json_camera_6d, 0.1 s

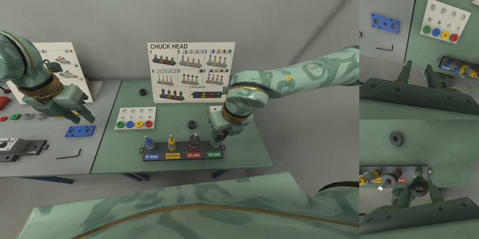R 149 52 434, 1 54 84, 97 -22 13, 41. L -312 -1 389, 0 55 84, 100 -5 3, 37. Base. Camera 541, 0 -55 -84
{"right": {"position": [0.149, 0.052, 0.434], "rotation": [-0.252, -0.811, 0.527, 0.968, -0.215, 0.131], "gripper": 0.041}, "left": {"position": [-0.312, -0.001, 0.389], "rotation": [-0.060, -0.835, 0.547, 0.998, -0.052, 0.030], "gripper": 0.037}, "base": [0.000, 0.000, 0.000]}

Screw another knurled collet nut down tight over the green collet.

{"right": {"position": [0.149, 0.062, 0.450], "rotation": [-0.251, -0.812, 0.527, 0.968, -0.214, 0.131], "gripper": 0.031}, "left": {"position": [-0.312, -0.001, 0.389], "rotation": [-0.060, -0.835, 0.547, 0.998, -0.052, 0.031], "gripper": 0.037}, "base": [0.000, 0.000, 0.000]}
